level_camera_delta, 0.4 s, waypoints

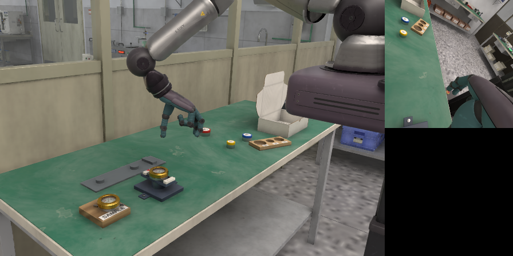R -24 324 948, 0 100 0, 97 0 25, 83, tips 15 -3 125, 24 96 125, 6 96 125, -10 40 66, -22 39 59. Base. Camera 1303, 1 31 95, 100 -4 0

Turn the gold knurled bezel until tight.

done
